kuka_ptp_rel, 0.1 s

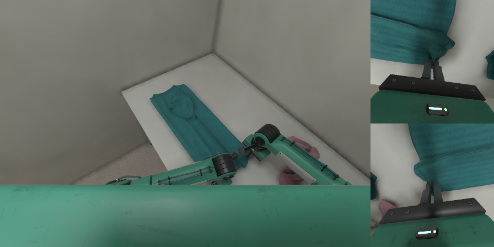R joints 5 46 -34 110 40 -86 -86, 415 -316 856, 0 0 -100, 83 56 0, 8. L joints 19 -1 -74 95 18 -101 20, 295 -134 856, 0 0 -100, -83 -55 0, 7. Torso joints 831. Base. Head 0 57. Camera 123 -3 1608, 54 0 -84, 0 -100 0

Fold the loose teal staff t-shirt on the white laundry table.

R: PTP_REL {A1 -1.12, A2 1.06, A3 0.43, A4 0.94, A5 0.28, A6 0.55, A7 0.25}
R: GRIP(4.5)
L: PTP_REL {A1 -0.40, A2 -0.56, A3 -0.47, A4 0.08, A5 -0.45, A6 -0.37, A7 0.55}
L: GRIP(7.0)
